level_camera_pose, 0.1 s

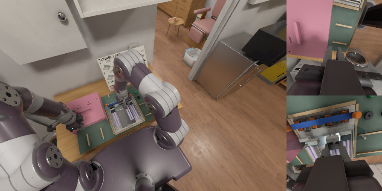R -133 727 383, 0 100 -1, 89 0 45, 31. L -374 652 198, 0 100 0, 44 0 -90, 18. Base. Camera 830, 0 84 54, 100 0 0
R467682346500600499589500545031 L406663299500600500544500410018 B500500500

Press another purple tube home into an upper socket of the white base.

R466681346500600499589500545000
